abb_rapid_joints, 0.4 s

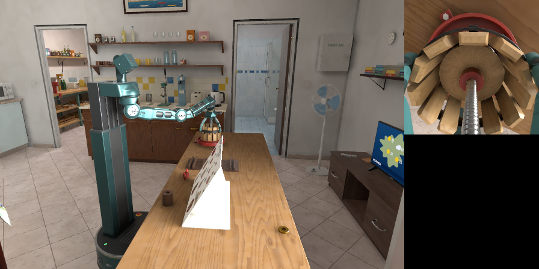R joints -50 73 42 33 -90 131, 439 521 125, -1 1 -100, 27 -96 -1, 148, tips 0 -89 149, 77 45 149, -77 44 149. Torso joints 548. Base. Camera 1108 -1302 635, -36 89 -28, 93 38 0
MoveAbsJ [-49.8,73.0,42.0,32.9,-89.5,131.4], vmax, fine, tool0;
g_MoveTo 147.8;
Set_thumb [0.0,-89.1,149.1];
Set_index [77.1,44.5,149.5];
Set_middle [-77.0,44.5,149.2];
Set_torso [548.0];
Set_base [0.0,0.0,0.0];

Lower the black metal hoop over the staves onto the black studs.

MoveAbsJ [-49.8,73.0,42.2,32.9,-89.7,131.5], vmax, fine, tool0;
Set_thumb [0.0,-90.4,147.9];
Set_index [78.2,44.6,148.4];
Set_middle [-78.2,44.6,148.1];
Set_base [0.2,0.0,0.0];
